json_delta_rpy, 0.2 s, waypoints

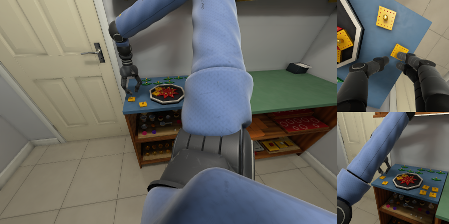R 641 -650 846, 0 0 -100, 57 82 0, 18, tips 0 -21 176, 15 19 178, -15 20 178. Base. Head -64 39. Camera 92 -84 1271, 34 -69 -63, -90 -44 0

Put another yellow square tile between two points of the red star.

{"arm": {"position": {"x": 8.5, "y": 14.5, "z": -10.7}, "rotation": {"roll": 0.6, "pitch": -0.3, "yaw": -0.6}, "thumb": {"thumb_x": 0.0, "thumb_y": -0.1, "thumb_z": -0.1}, "index": {"index_x": 0.0, "index_y": 0.2, "index_z": 0.5}, "middle": {"middle_x": 0.0, "middle_y": 0.1, "middle_z": -0.1}}}
